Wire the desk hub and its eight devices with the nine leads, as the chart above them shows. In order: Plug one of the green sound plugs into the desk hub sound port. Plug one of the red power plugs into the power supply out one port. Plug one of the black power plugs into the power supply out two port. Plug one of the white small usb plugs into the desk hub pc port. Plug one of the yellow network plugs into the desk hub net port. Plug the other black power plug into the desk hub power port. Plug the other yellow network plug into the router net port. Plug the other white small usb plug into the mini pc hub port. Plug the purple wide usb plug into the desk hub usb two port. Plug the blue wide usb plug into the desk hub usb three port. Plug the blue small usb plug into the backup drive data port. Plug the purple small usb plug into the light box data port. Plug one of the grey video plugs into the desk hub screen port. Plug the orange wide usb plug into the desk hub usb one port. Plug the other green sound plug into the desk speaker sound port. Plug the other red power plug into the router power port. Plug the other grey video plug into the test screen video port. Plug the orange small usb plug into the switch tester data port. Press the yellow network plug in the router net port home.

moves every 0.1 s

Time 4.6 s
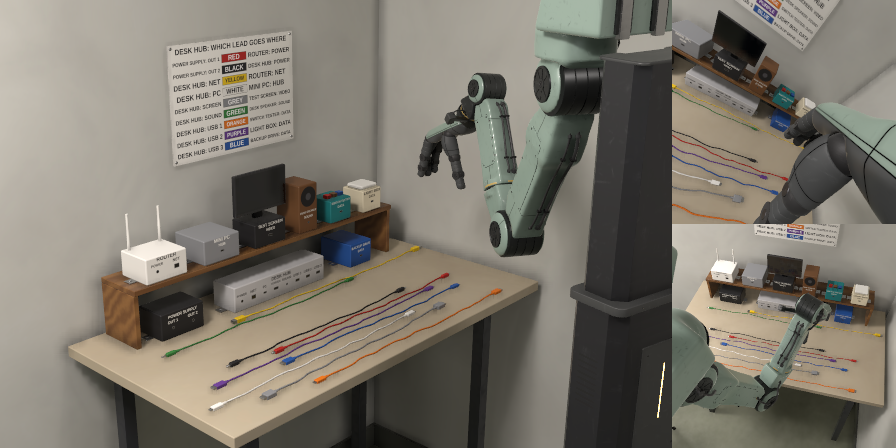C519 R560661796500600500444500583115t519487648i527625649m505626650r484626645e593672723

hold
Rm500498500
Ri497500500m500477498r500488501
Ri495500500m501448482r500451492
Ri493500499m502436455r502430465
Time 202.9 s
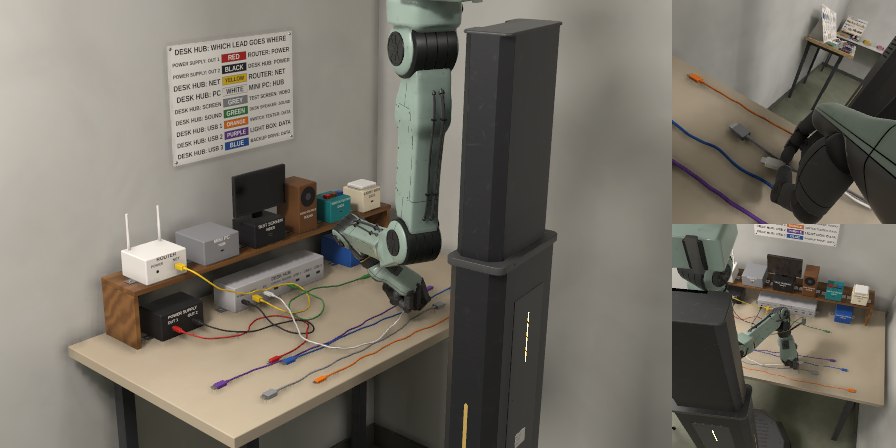C519 R542748796517595526584500446000t522542628i524568631m508552578r486550570e537674718

Rm500501497r500501497
Ri502489494r500501498
R493498501500498500500m500502499r500502499
R481494504500495500500
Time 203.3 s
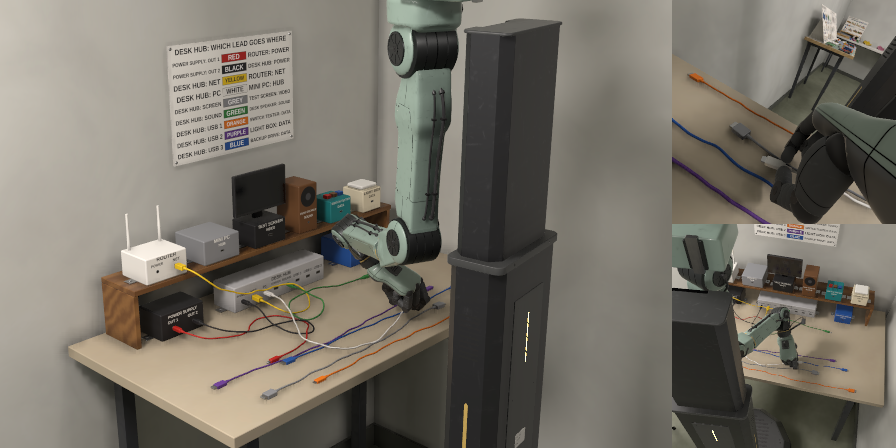C519 R541748796517595526585500447000t522542628i524568631m508553575r486551567e537674718

R468490507500492500500
R460488509500490500500t501512494i502488493
R456487508500488500500t502514493i503486492
R454487507500487500500t502516492i503484490
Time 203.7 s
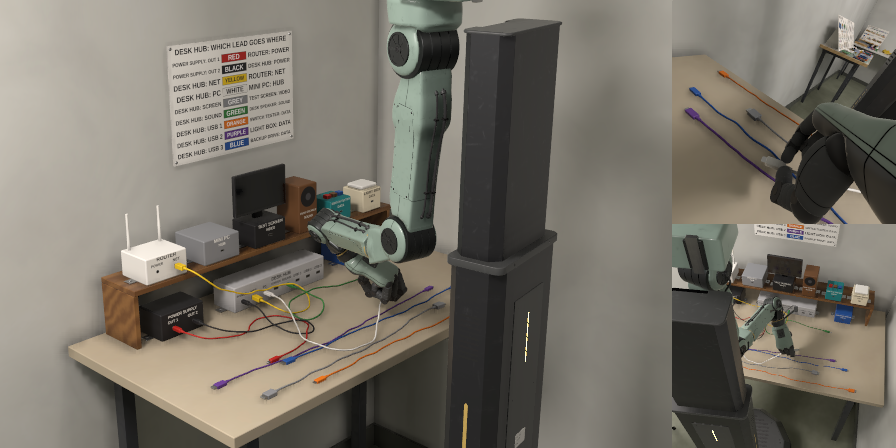C519 R524743799514595529592499460000t522542628i524568631m508554576r486552567e534673721

R454485505500486501500t503519490i504482488
R455484502499485501500t502520488i502480486
R455483500499485500500t503522487i503478485
R456482497500484500500
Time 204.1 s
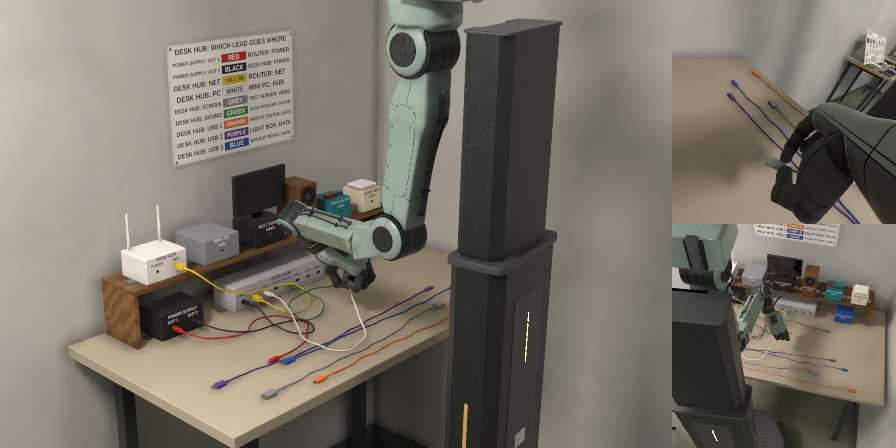C519 R506737800508595530598499478000t522542628i525568631m508554576r486552567e528673724

R457481495500483501500
R459482492500483501500
R460481490500483501500
R461481489500482500500
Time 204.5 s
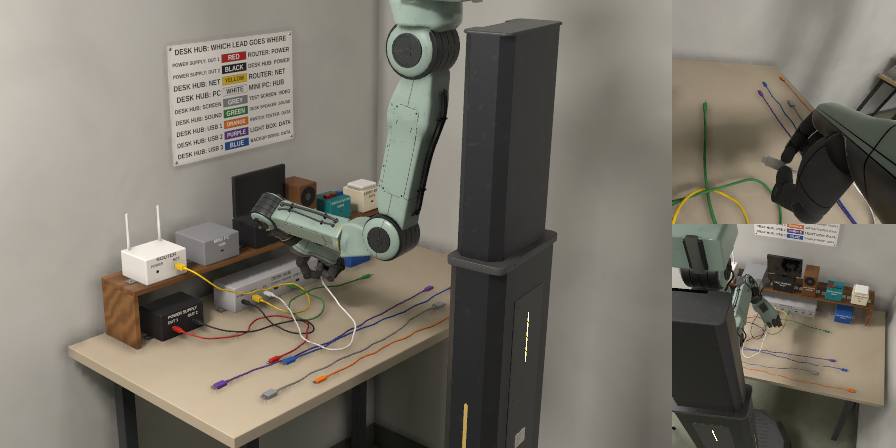C519 R484727797499595532600499507000t521542628i524568632m508554576r486552567e525672723

R462481489500482500500
R461481489500483500500
R460481490500483500500
R459481491499483501500t504521488i505479485
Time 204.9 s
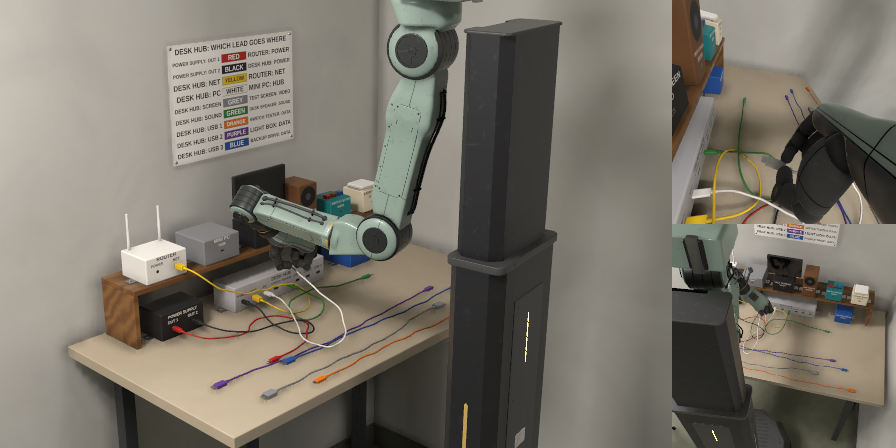C519 R467718792491595531594498533000t521542628i524568632m508554576r486552567e521672723

R459481492499483501500i505478485
R458481493500483501500i505479485
R457481494500483500500t503517491i504482489m500500499r500500499
R457481495500483500500t503515492i503484490
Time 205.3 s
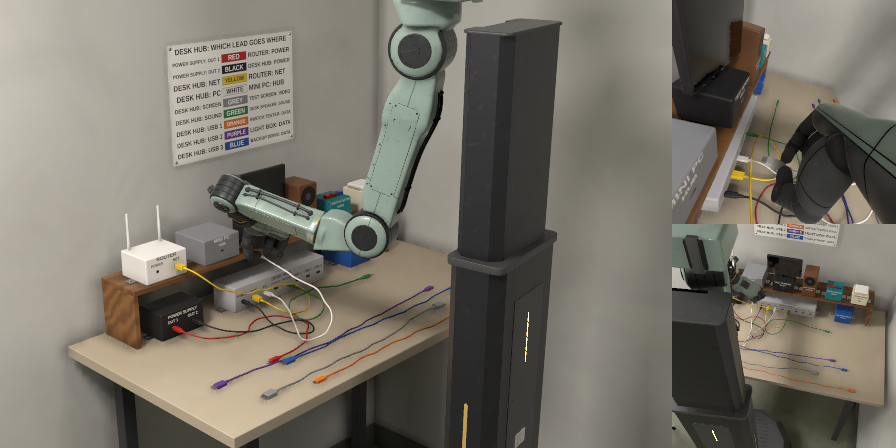C519 R448710788484595527582498557000t521542628i524568632m508554575r486552567e513670723

R461483496500485501500t503511494i503488492
R469487497500488501500
R479491498500492501500t501511495i500488493
Ri500488493m500500501r500500501
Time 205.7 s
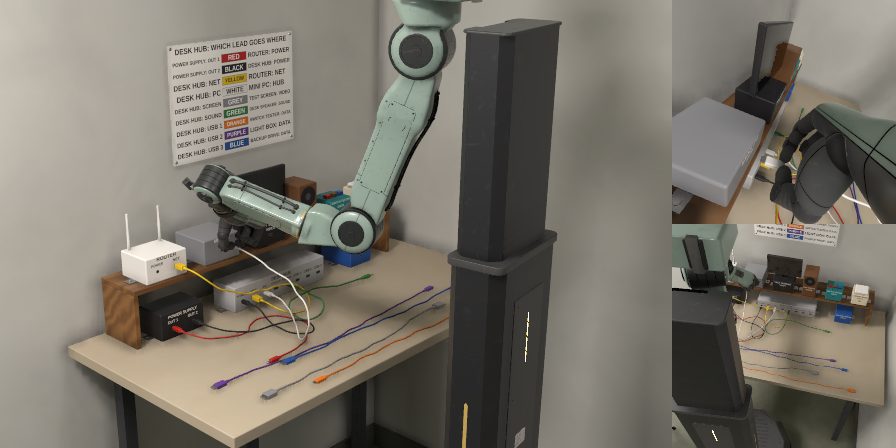C519 R433704787479595523571498571000t522542628i526568631m508554575r486552566e507668724

R499499500
R500500500t502511495i502489493
hold
R500500500500499500500 B497500500
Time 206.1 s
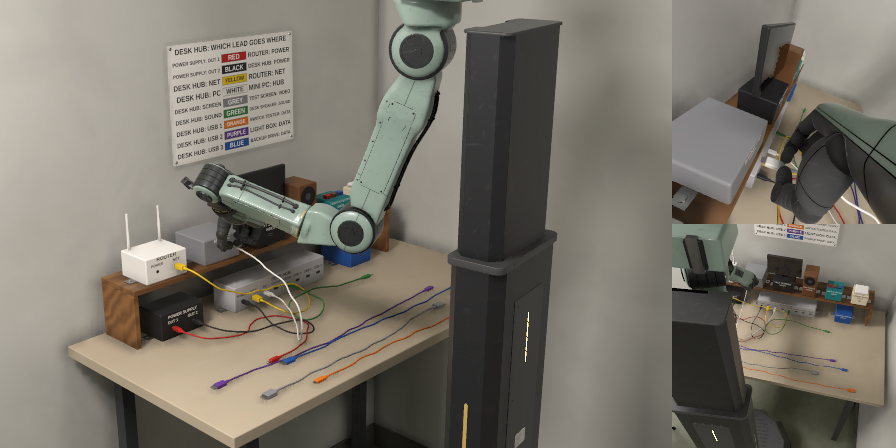C519 R433704787479595523570499571000t522542629i525568631m508554576r486552567e507668724

B489500500
B480500500
B479500500
B488500500
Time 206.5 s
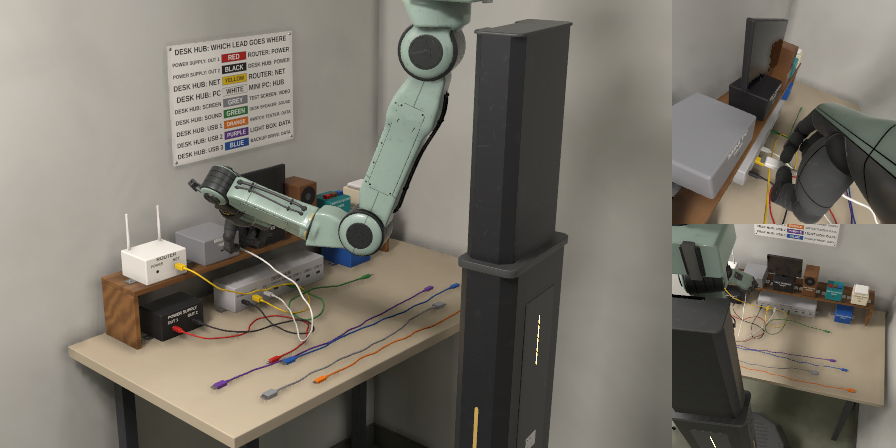C519 R439704782478595523570499572000t522542629i526568631m508554576r486552567e513668720

hold
hold
R488510510 B500500500
R485514514
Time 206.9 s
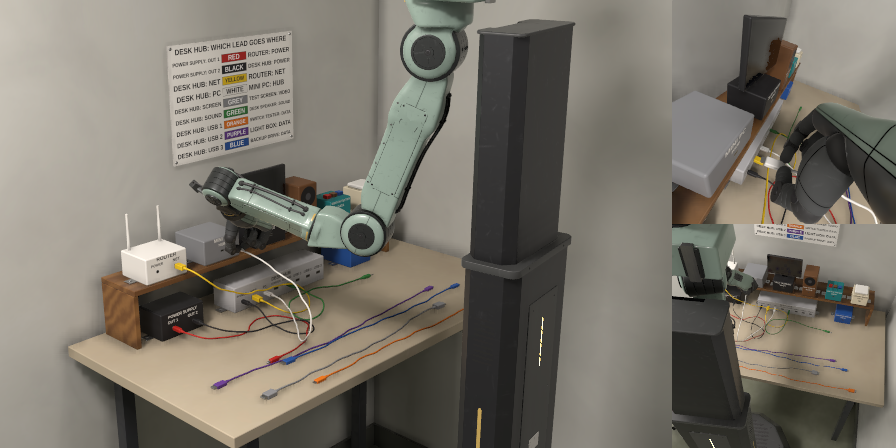C519 R437706784479595523570499572000t522542629i526568631m508554576r486552567e512668720

R486514514t502512494i501488493
R487513512500500500500t503514492i502486491
R490509508t503517491i503484490
R495503504t503519489i504482488
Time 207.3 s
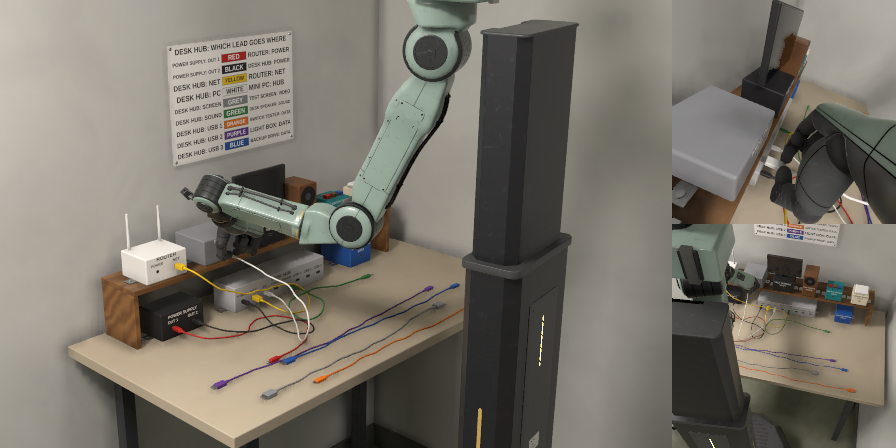C519 R432711788479595523570498572000t522542629i525568631m508554576r486552567e506665723

Rt503518490
Rt502514492i503486491m500500499r500500499
Rt502511495i502489494
hold
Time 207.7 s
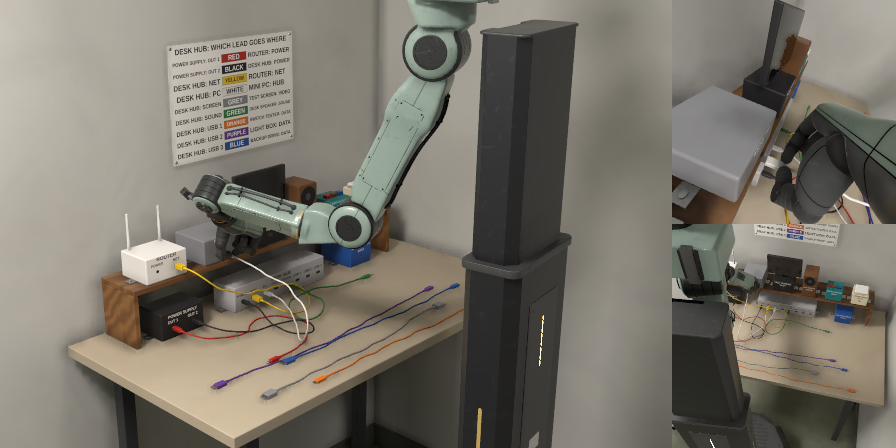C519 R432711789479595523570498572000t522542629i524568631m508554575r486552567e506665723

hold
R501498501500501499500
R503495501500502499500
R501496502
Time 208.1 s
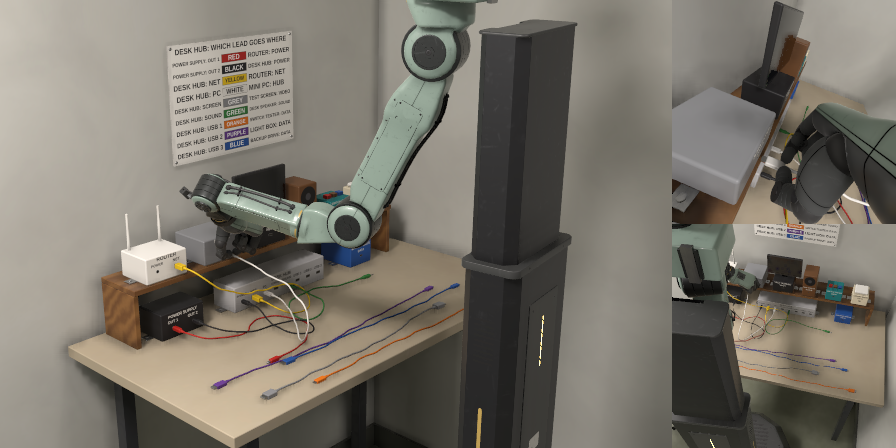C519 R432710789480595523571498571000t522542629i524568632m508554575r486552566e506665723

R499499502
hold
R499500501
hold
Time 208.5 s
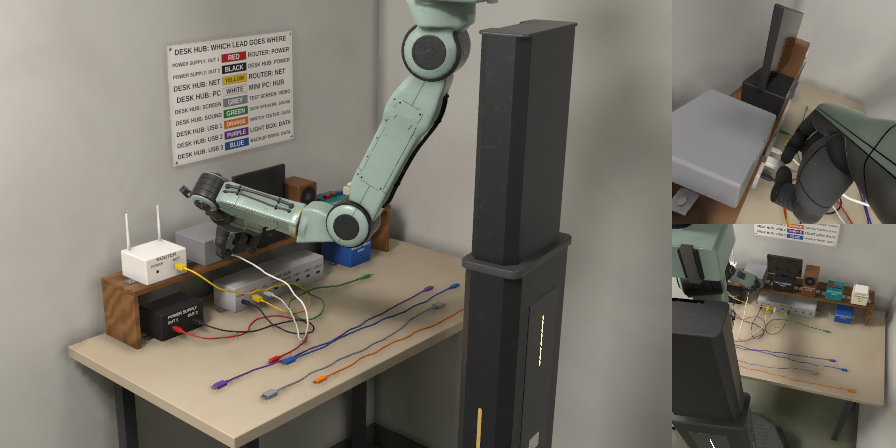C519 R432710790480595523571498570000t522542629i524568632m508554575r486552566e505665723

hold
hold
R500499500
R499499501
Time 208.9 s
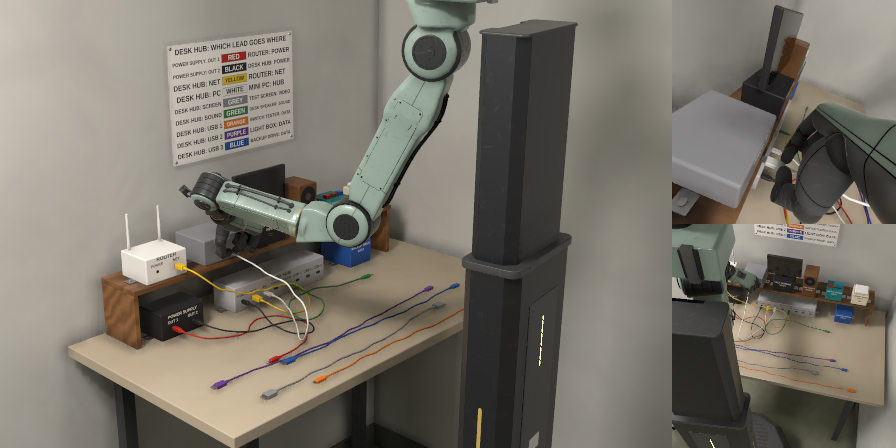C519 R432709790480595523571498570000t522542629i524568632m508554575r486552566e505665723

R498500502
R498500502
R498500502
R498499502
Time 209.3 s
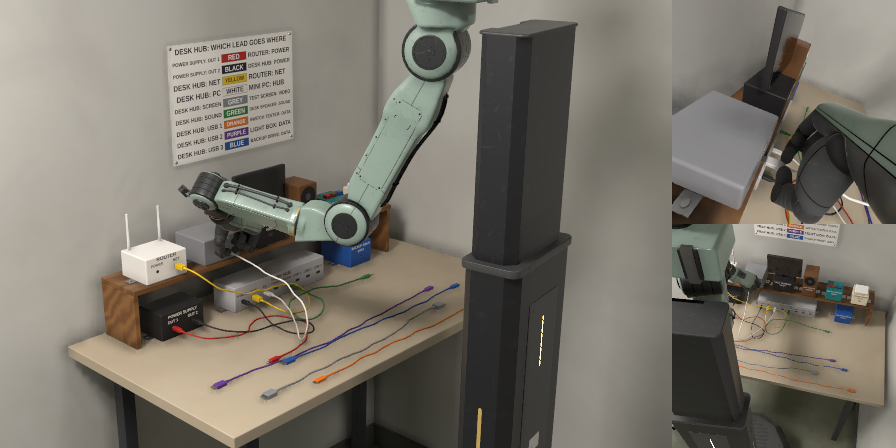C519 R431709790480595523571498570000t521542629i524568632m508554575r486552566e504664724

R497499503t502513493i503487492m500500501r500499501
Rt503515491i504485490
Rt503518490i503483488r500500501
Rt504520489i504481487
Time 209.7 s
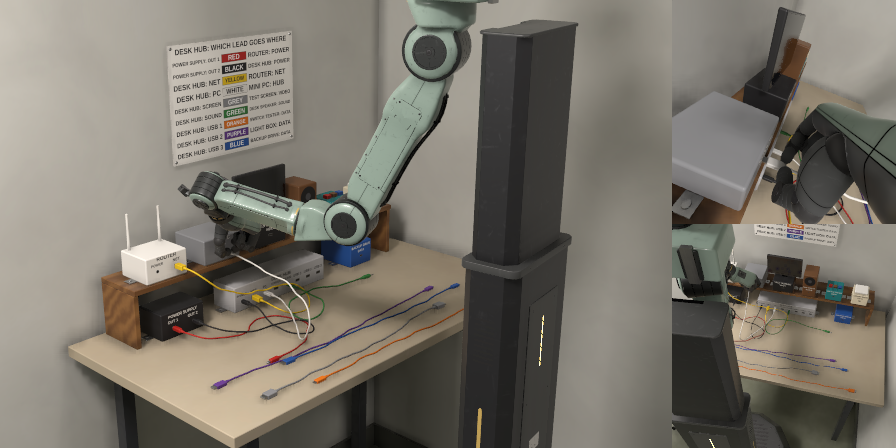C519 R431709791480595523571498570000t521542628i525568632m508554576r486552567e504664724

Rt505522487i505479485
Rt505523486i504478484
hold
hold
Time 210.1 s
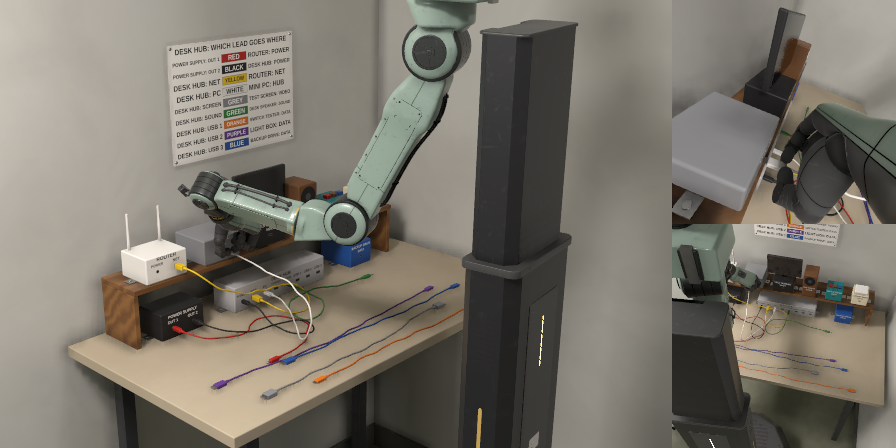C519 R431709791480595523571498570000t520542628i525568632m508554576r486552567e504664724

hold
R497500502
hold
hold
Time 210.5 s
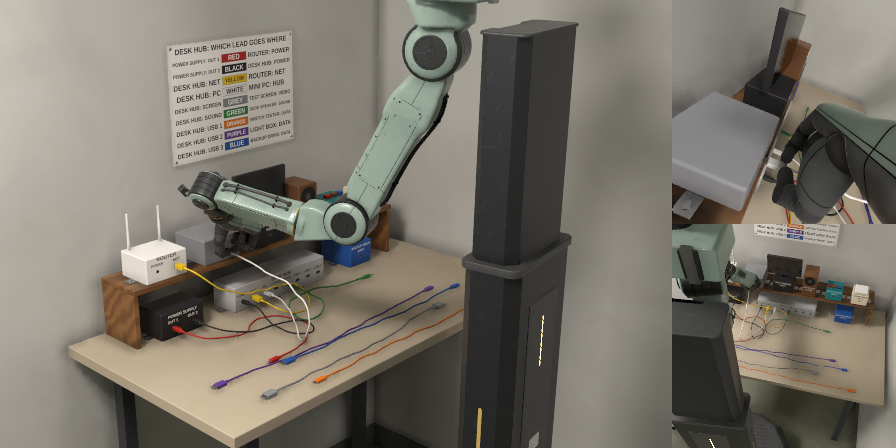C519 R431709791480595523571498570000t520542628i524568632m508554576r486552567e504664724

R500500500
R503500497
R506501494
R507500494t505519489i504481487m500500499r500500499
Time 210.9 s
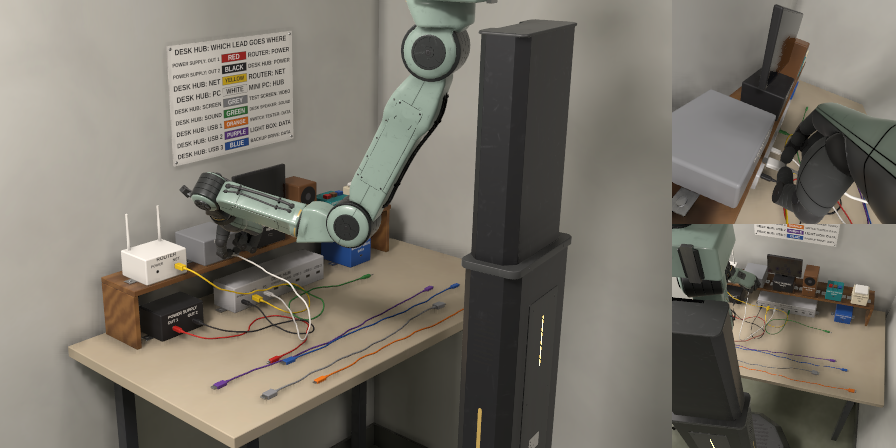C519 R432710789480595523571498570000t520542629i525568632m508554576r486552567e505665723

R504499496t505515492i503485490m500501498r500501498
Rt504511494i502489493
R500501500
Rm500499501r500500501
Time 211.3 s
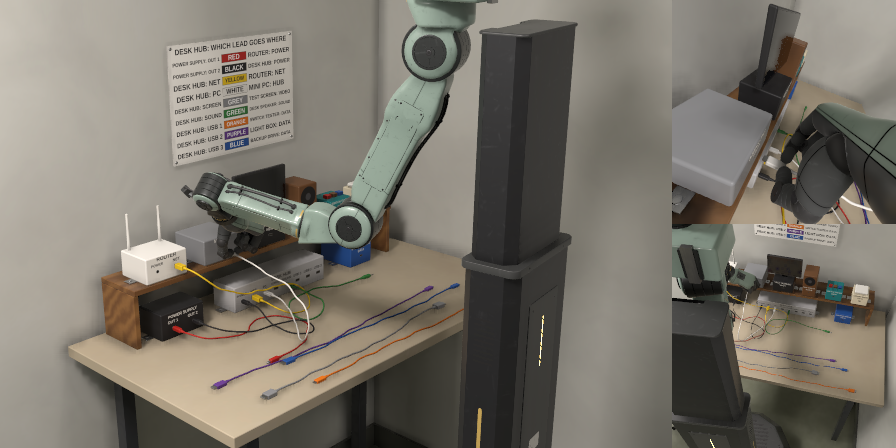C519 R433709789480595523571498570001t522542629i524568631m508555574r486553566e506665723

hold
hold
hold
R497500502498501498500
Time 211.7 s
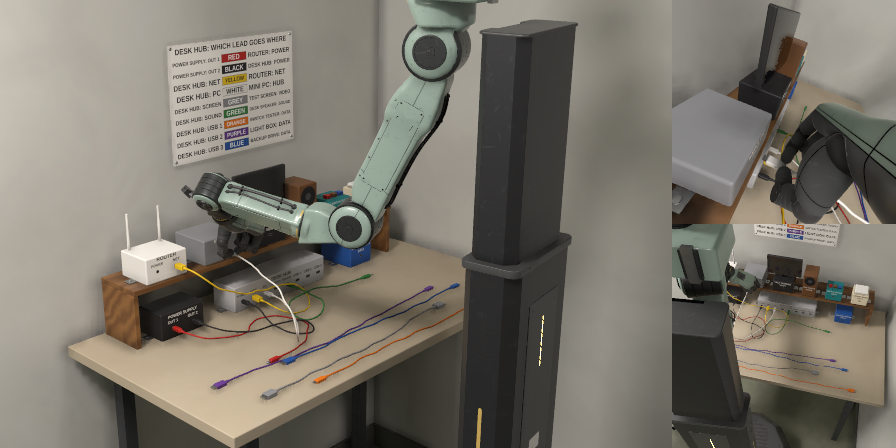C519 R433709789481595523571498570000t522542629i524568631m508554575r486553567e506665723

R495500504496502496500
R495499505
R497500503
R498499502499500500500
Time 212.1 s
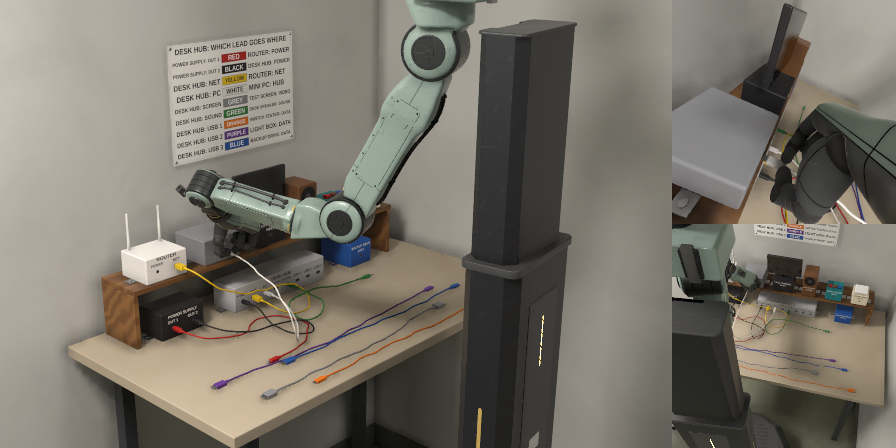C519 R431710790484597520572498569000t522542629i524568631m508554575r486553567e502663725

R498499501
R498500501
R498500502
R498500502
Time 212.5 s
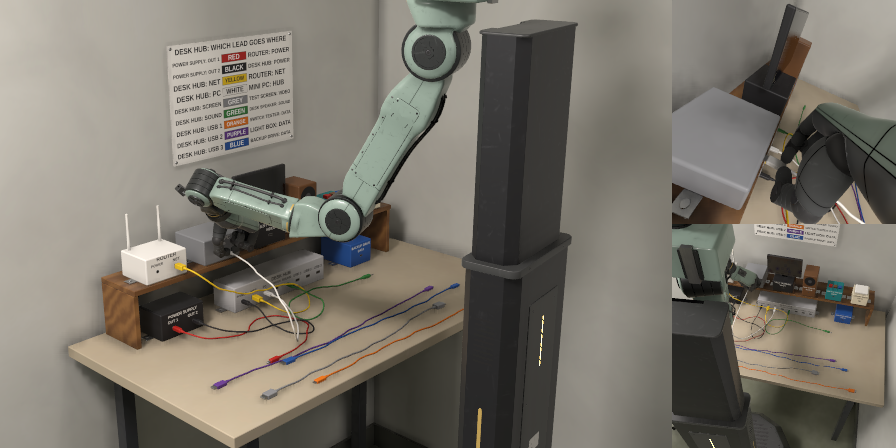C519 R431709790484597519572498569000t522542629i524568631m508554575r486553567e501662725

R497499503t503514493i503487492m500500501r500499500
Rt503516492i503485491
Rt503518490i503483489
Rt504520488i502481487
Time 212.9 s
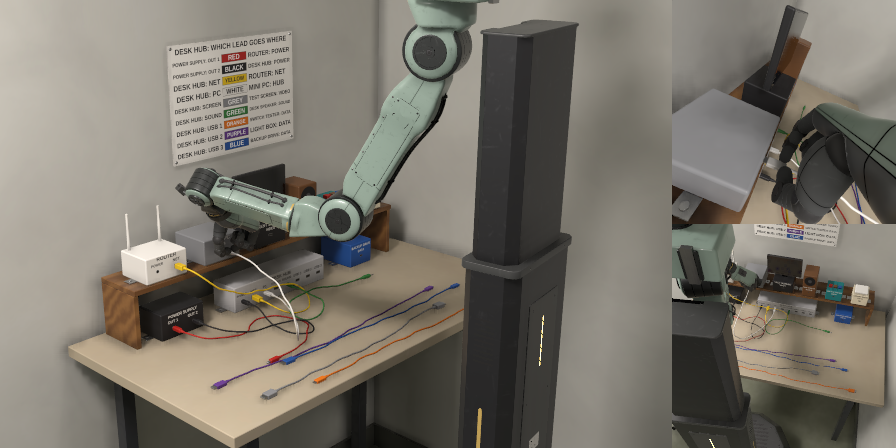C519 R431709791484597519572498569000t520542628i526568631m508554576r486552567e501662726

Rt505522487i502479486
Rt506523486i504478485
hold
hold
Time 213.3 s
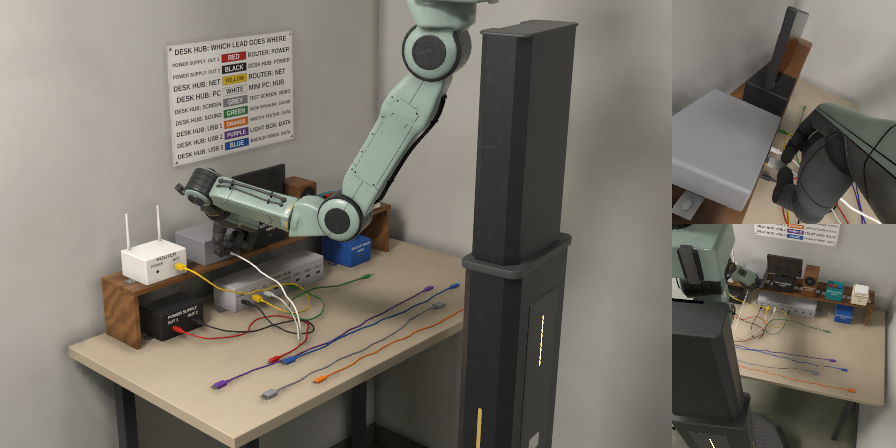C519 R430709791484597519572498569000t520542629i524568632m508554576r486552567e501662726

R497500502
hold
R497500503
hold
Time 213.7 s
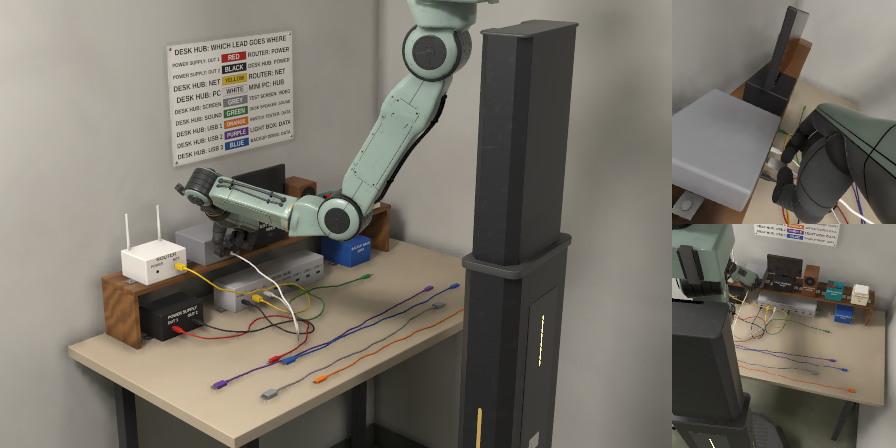C519 R430709791484597519572498569000t520542629i524568632m508554576r486552567e500662726

hold
R499500499
R502500497
R506501495t506522487i505479486
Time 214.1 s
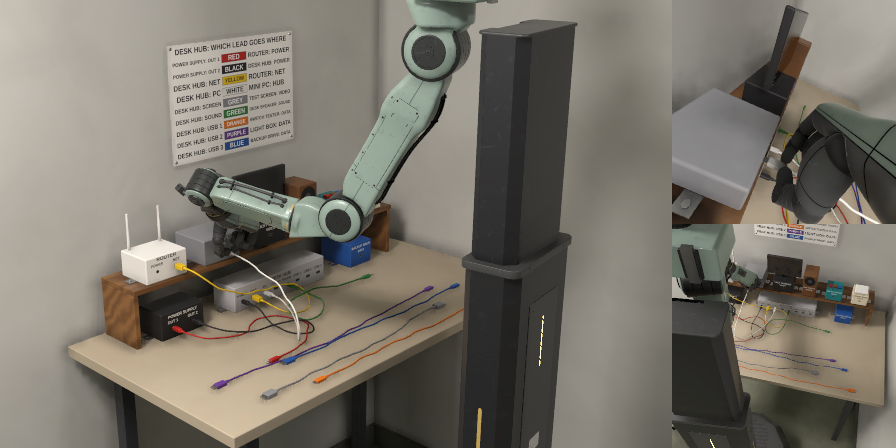C519 R431709790484597519572498569000t521542629i524568632m508554576r486552567e501662725

R507501494t505518490i504483489m500500499r500501499
R505500495t505514492i503487492m500501498
Rt504511494i502489494
Rm501500500
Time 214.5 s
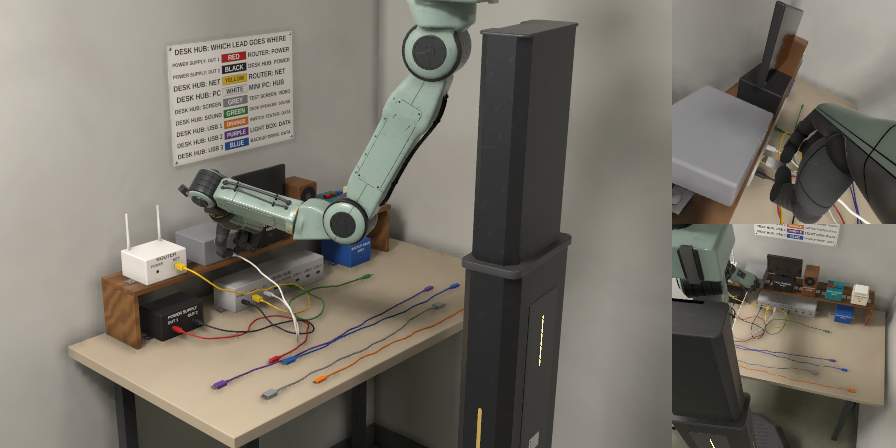C519 R433709789484597519572498569000t522542629i525568632m508555574r486553566e503664724

Rm500499501r500499501
hold
hold
hold
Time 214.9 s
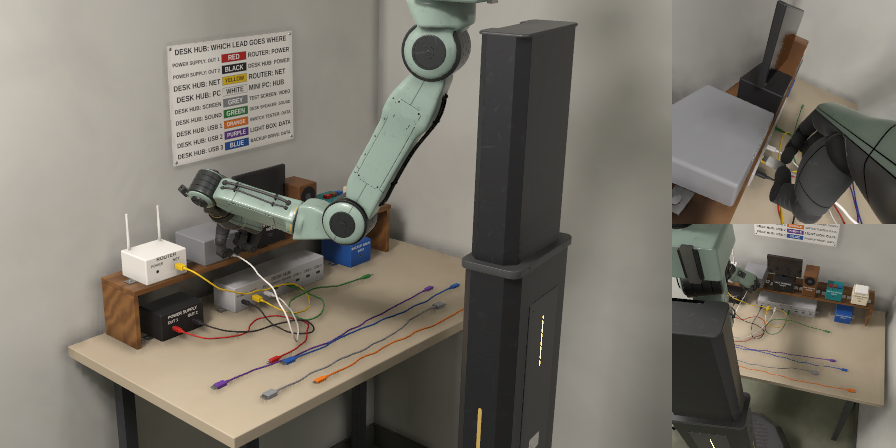C519 R433709789484597519572498569000t523542629i524568632m508554575r486552567e503664724

hold
R509500491
R519500482
R527500475t502513493i503489493m500500501
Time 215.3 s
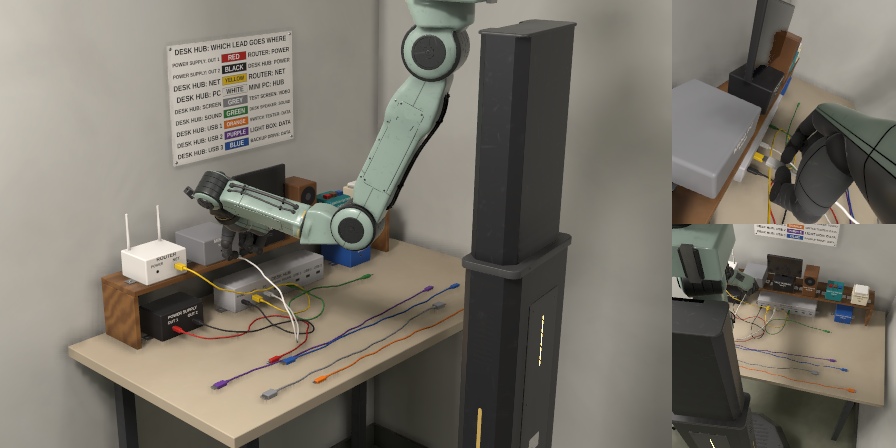C519 R438709784484597519572498569000t523542629i524568632m508554575r486552567e508666722

R527499471t502515492i503486492
R516497466500498500500t502517490i503484490
R503497462500495500500t502519489i501482488
R501505458501492501500t503521487i502480486
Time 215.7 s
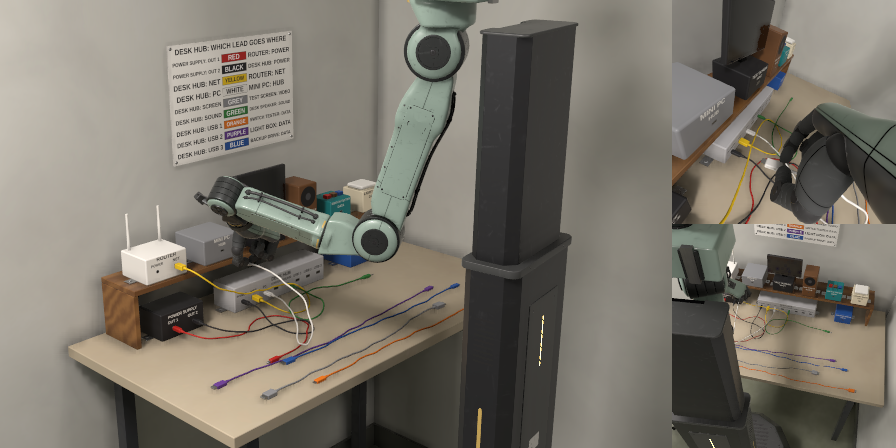C519 R444708768482596519568498573000t522542629i526568632m508554576r486552567e518670715

R505514456501490501500t504523485i504478484
R509517456500489501500
R509518456500488502500
R508519456500488502500i505478485
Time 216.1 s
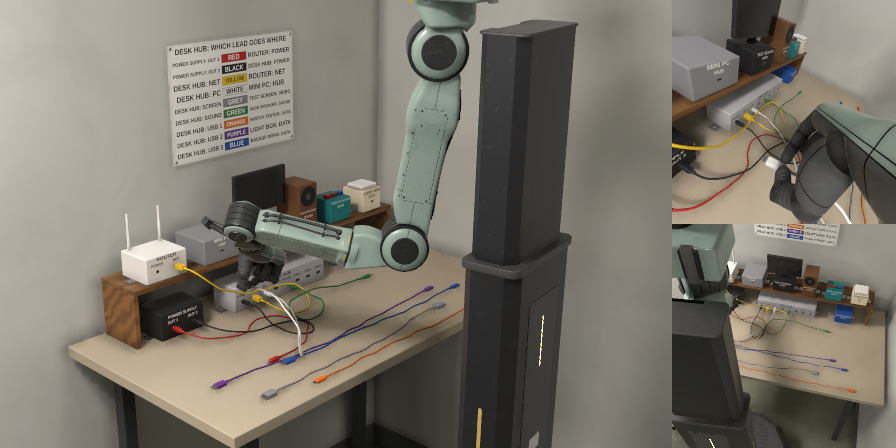C519 R448716748476596517555498584000t523542629i524568632m508554576r486552567e531673710

R507521458500489502500
R506530466499492502500
R504539477499494501500
R499544491499496500500
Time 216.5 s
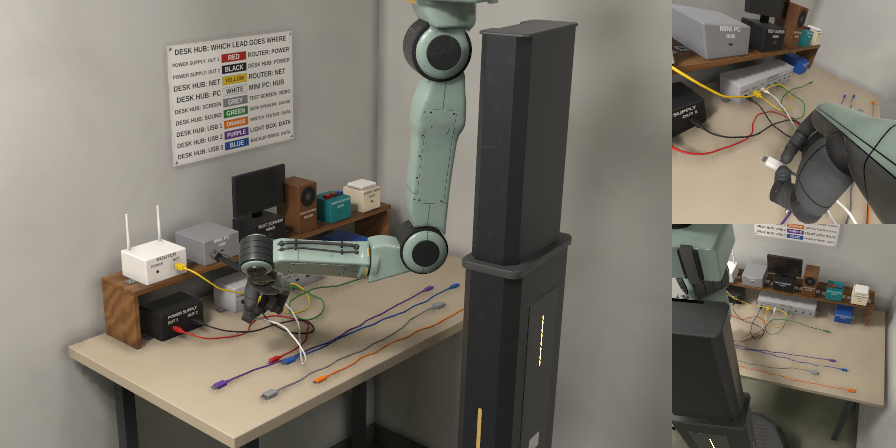C519 R450730735473595515545499589000t523542629i524568632m508554576r486552567e540674709

R493544503
R485537513
R480529519
R482524517
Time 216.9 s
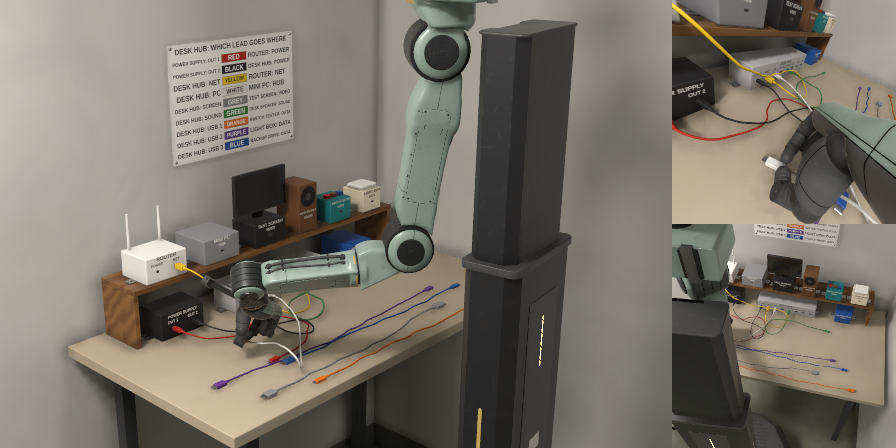C519 R443746741473595514545500589000t523542629i524568632m508554576r486552567e533673708

R488521512
R494518506
R498514502
R499508501
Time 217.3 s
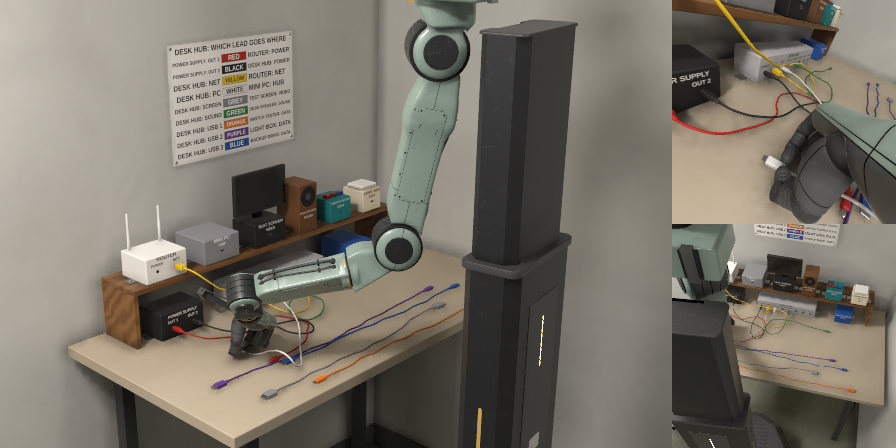C519 R440752743473595514545500589000t523542629i524568631m508554576r486552567e527672709

Rt502522486i504480487
Rt503524485i505478485
Rt502524485
Rt502521488i504481488
Rt501509496i502491496
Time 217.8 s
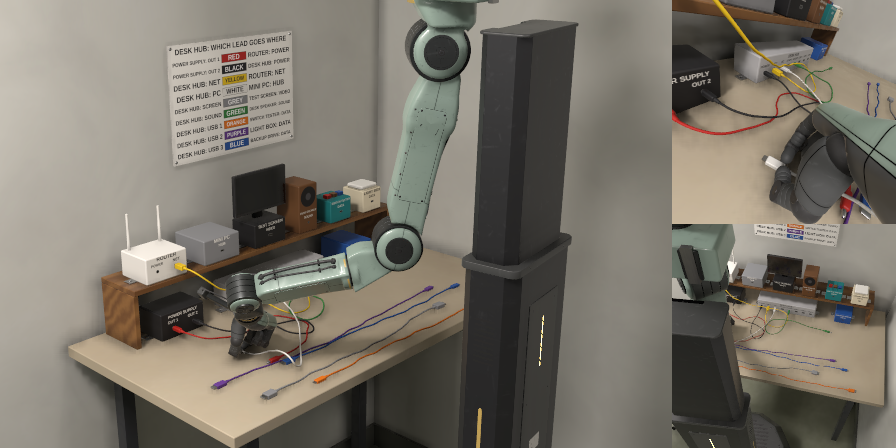C519 R440752743472595514545500590000t523542629i524568631m508554576r486552567e527672709

Rt501500500i501500500
Rt500499500i500501500
Rt500499500
Rt500498500i500502500
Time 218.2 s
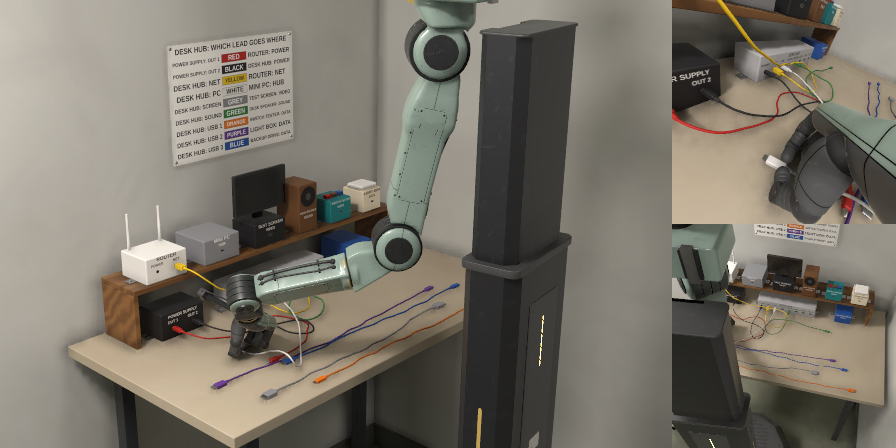C519 R440753743473595514545500590001t523541629i525569631m508554576r486552567e527672709

Rt500497500i500503500
Rt499494500i499508500m500499503r500499502
Rt499494500m500499507r500498506
R500500500t499495500i499504500m500500507r500499506
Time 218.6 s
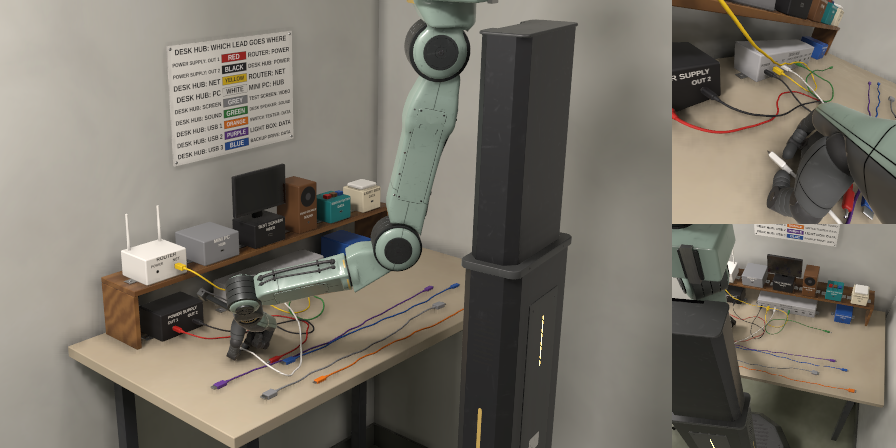C519 R440753743473595514545500590010t523535629i524576631m508553581r487550571e527672709

Ri500500499m500500507r500499507
Rt500501500m500499508r500498508
Ri500497499m500499505r500499505
R500493500t500507498i501493498m500500499r500499500
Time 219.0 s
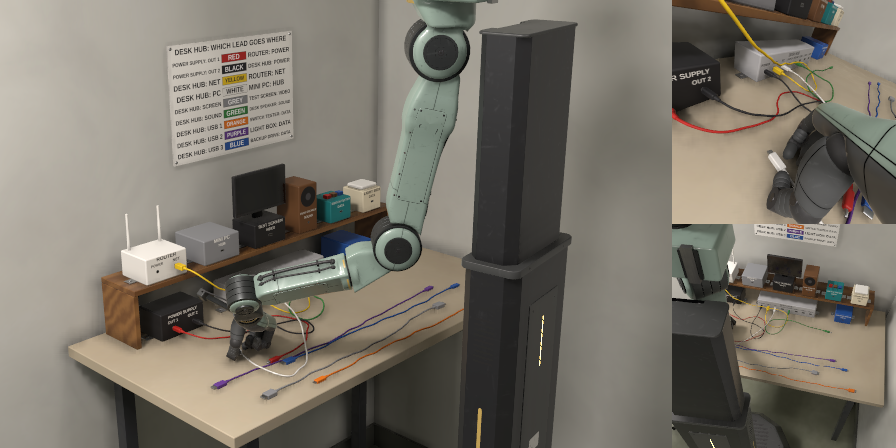C519 R440753743473595514545500590009t523535629i524575630m508552589r487548579e527672709

R500484500t501511496i502489496m500500496r500500496
R500480500t500501501i500502501m500500502r500500501
R500482500i499506502m500500503r500500503
R501489500
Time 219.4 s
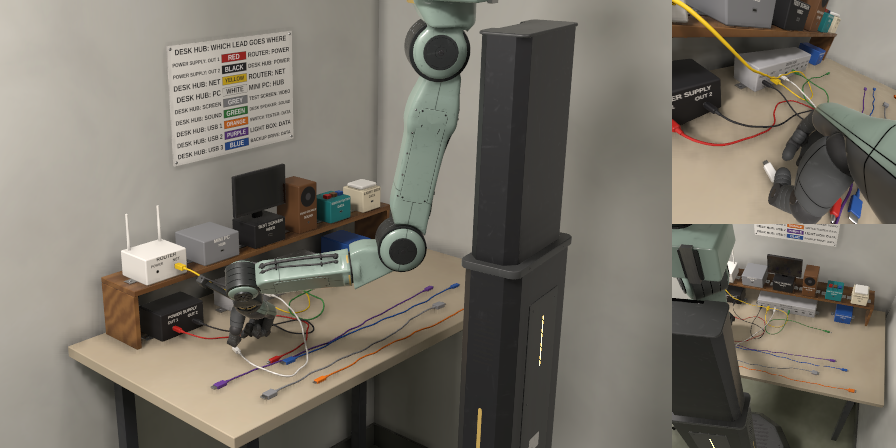C519 R440745743473595514544500590005t523538629i524574630m508552589r487548579e529673709

R500496500m500500501
Rm500500501
hold
hold
R501499498500504500500
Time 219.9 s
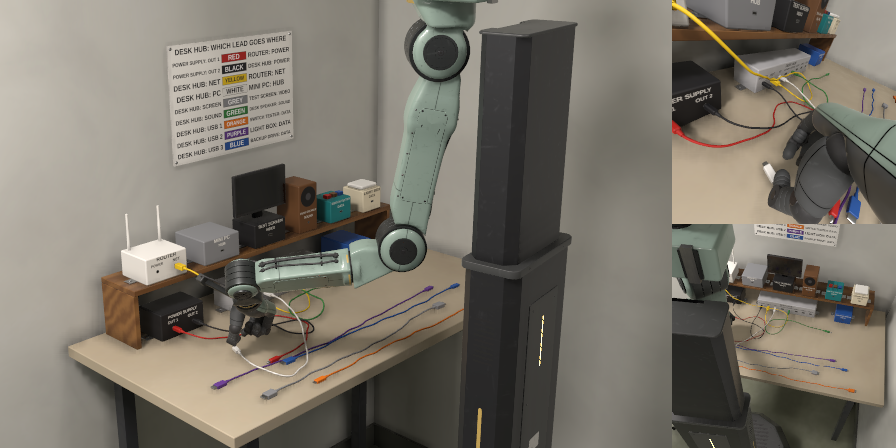C519 R440745743473595514545500590007t522537629i524575630m508552590r487548580e530673709

R501498495500508500500
R501497493500511500500
R502497491500514500500
R502498490500515500500
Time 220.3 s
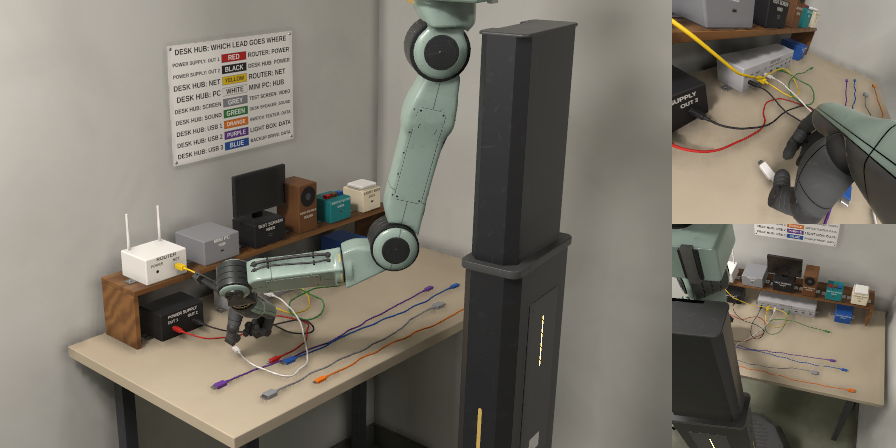C519 R441743741475595518559500581007t522537629i524575630m508552590r487548580e524672708

R502499490500515500500
R502500491500515499500
R501500491499516499500
R501501490499516500500
